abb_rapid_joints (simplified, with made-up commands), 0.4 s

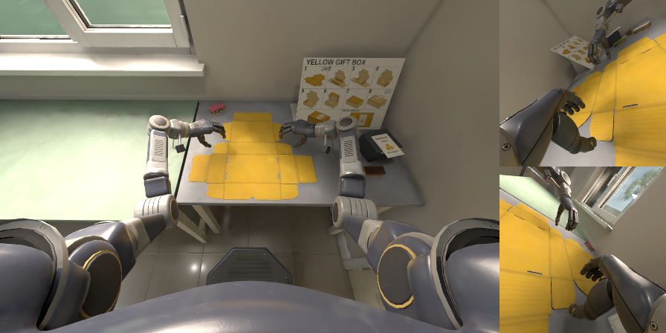R joints 23 39 -13 52 66 -76 -81, 609 -173 46, 18 33 -93, 43 82 38, 62, tips 15 9 125, 21 85 126, 4 86 125, -12 86 122, -27 85 110. L joints 14 38 -1 53 59 -78 -81, 610 149 46, 17 -33 -93, -43 82 -38, 62, tips 15 -9 125, 21 -85 126, 4 -86 125, -12 -86 122, -27 -85 110. Torso joints 578. Base. Head 0 58. Camera 103 0 645, 53 0 -85, 0 -100 0
T_ROB_R: MoveAbsJ [22.6,39.0,-13.2,52.5,66.2,-76.5,-81.5], v10, fine, tool0;
T_ROB_R: g_MoveTo 61.7;
T_ROB_R: Set_thumb [14.9,8.7,124.6];
T_ROB_R: Set_index [21.0,85.2,125.7];
T_ROB_R: Set_middle [4.1,85.6,125.4];
T_ROB_R: Set_ring [-12.4,86.3,121.7];
T_ROB_R: Set_little [-26.8,84.9,110.4];
T_ROB_L: MoveAbsJ [13.8,38.0,-1.0,53.3,58.7,-78.1,-81.3], v10, fine, tool0;
T_ROB_L: g_MoveTo 61.7;
T_ROB_L: Set_thumb [15.0,-8.7,124.6];
T_ROB_L: Set_index [21.0,-85.2,125.7];
T_ROB_L: Set_middle [4.1,-85.7,125.4];
T_ROB_L: Set_ring [-12.4,-85.8,121.6];
T_ROB_L: Set_little [-26.8,-84.9,110.4];
Set_torso [578.5];
Set_base [0.0,0.0,0.0];
Set_head [-0.1,58.1];

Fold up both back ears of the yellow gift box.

T_ROB_R: MoveAbsJ [22.2,38.3,-13.0,50.4,66.5,-75.2,-83.9], v50, fine, tool0;
T_ROB_R: g_MoveTo 61.9;
T_ROB_R: Set_thumb [15.1,8.4,124.6];
T_ROB_R: Set_index [20.9,85.5,125.7];
T_ROB_R: Set_middle [4.0,85.4,125.4];
T_ROB_R: Set_ring [-12.5,86.1,121.7];
T_ROB_R: Set_little [-27.3,87.7,108.9];
T_ROB_L: MoveAbsJ [13.4,37.5,-0.8,51.0,59.1,-76.5,-83.7], v50, fine, tool0;
T_ROB_L: g_MoveTo 62.0;
T_ROB_L: Set_thumb [15.2,-8.4,124.6];
T_ROB_L: Set_index [21.0,-85.5,125.7];
T_ROB_L: Set_middle [4.1,-85.5,125.4];
T_ROB_L: Set_ring [-12.5,-86.3,121.6];
T_ROB_L: Set_little [-27.3,-87.7,108.9];
Set_base [-0.1,-0.2,0.0];
